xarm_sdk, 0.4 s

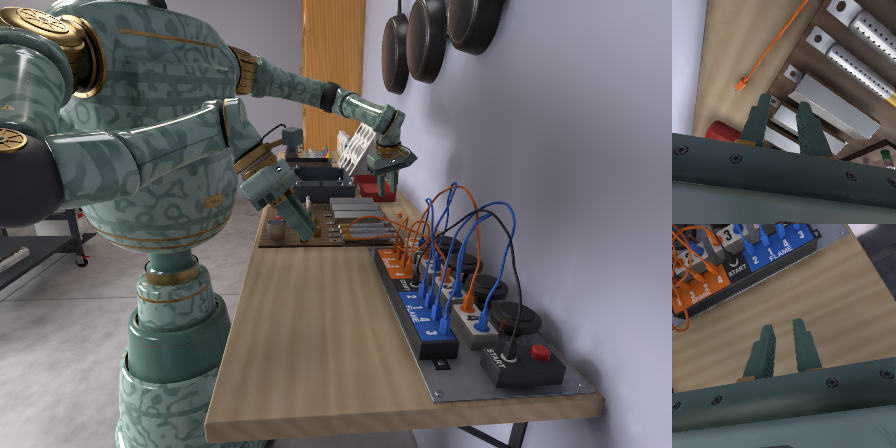R 436 -119 991, 60 13 -79, 21 -98 -1, 21. L 449 400 937, -2 30 -95, -71 -68 -20, 30. Base. Camera 688 -641 1214, -34 88 -34, 93 37 3
right.set_servo_cartesian([436.3, -118.6, 991.4, -179.6, -37.7, 12.0])
right.set_gripper_position(160)
left.set_servo_cartesian([449.1, 400.3, 936.6, -168.1, 13.1, -43.3])
left.set_gripper_position(230)
base.move(0.0, 0.0, 0.0)

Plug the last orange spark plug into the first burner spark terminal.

right.set_servo_cartesian([436.5, -118.7, 991.2, -179.6, -37.7, 12.0])
right.set_gripper_position(156)
left.set_servo_cartesian([453.4, 462.7, 917.8, -169.5, 29.0, -51.3])
base.move(0.1, 0.0, 0.0)
